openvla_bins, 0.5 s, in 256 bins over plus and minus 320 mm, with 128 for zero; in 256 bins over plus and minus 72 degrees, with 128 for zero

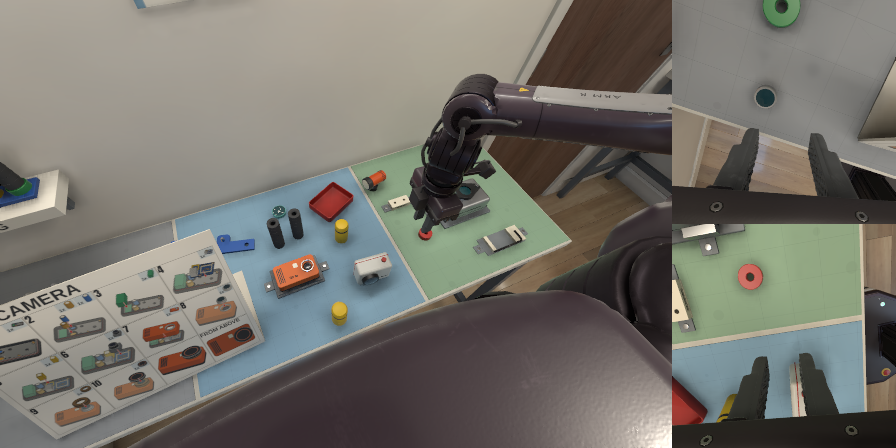R 191 -6 663, 0 54 84, 31 80 -52, 25. L -631 404 497, 0 54 84, 80 -51 33, 42. Base. Camera 720, 0 -54 -84

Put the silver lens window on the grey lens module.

128 128 128 128 128 128 59 118 133 135 128 124 120 98 128 128 128
